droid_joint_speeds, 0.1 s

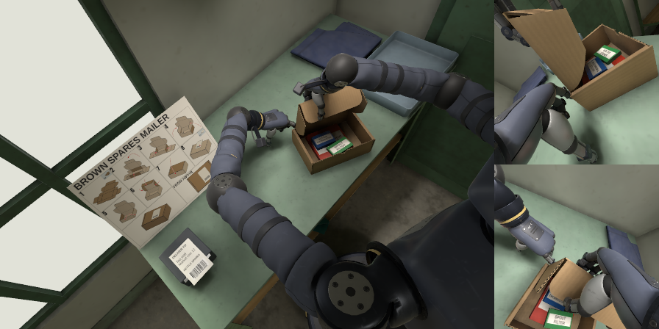R joints 68 18 -60 96 43 -102 66, 566 -37 989, -16 4 -99, 98 -10 -16, 50, tips 14 14 124, 21 79 125, 4 80 125, -13 81 121, -28 82 110. L joints 76 20 -97 50 137 -56 -83, 624 49 846, 0 -18 -98, 0 98 -18, 72, tips 15 12 123, 15 -105 124, 6 -44 74, -10 -40 66, -22 -39 59. Torso joints 694. Camera 69 321 1712, 51 -11 -86, -43 -89 -14

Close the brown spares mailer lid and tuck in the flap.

[-0.21, 0.14, -0.15, 0.52, -0.28, 0.01, 0.33, 0.43, 0.000, 0.000, 0.000, 0.000, 0.000, 0.000, 0.000, 0.000, 0.000, 0.000, -0.005, -0.009, -0.010, 0.002, 0.001, 0.00, 0.00, 0.00, 0.00, 0.00, 0.00, 0.00, 0.25, 0.000, 0.000, 0.000, 0.000, 0.000, 0.000, 0.000, 0.000, 0.000, 0.000, 0.000, 0.000, 0.000, 0.000, 0.000, 0.000]
